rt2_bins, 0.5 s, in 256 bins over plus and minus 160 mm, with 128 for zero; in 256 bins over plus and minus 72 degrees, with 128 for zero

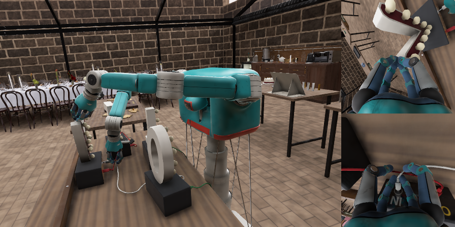R 533 -140 41, 10 -21 -97, 80 60 -5, 20, tips 0 -23 123, 23 0 123, 0 10 124, -11 0 123. L 661 -61 312, 47 -45 -76, -88 -15 -46, 0, tips 0 6 123, 6 0 123, 0 -7 123, -4 0 122. Base. Camera 646 900 546, -38 -88 -27, -91 41 -8

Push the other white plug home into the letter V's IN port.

0 135 127 129 128 128 128 245 128 128 128 128 128 128 128 137 134 120 128 134 128 128 128 128 128 128 255 128 128 128 128 128 128 128 128 128 128 128 128 128 128 128
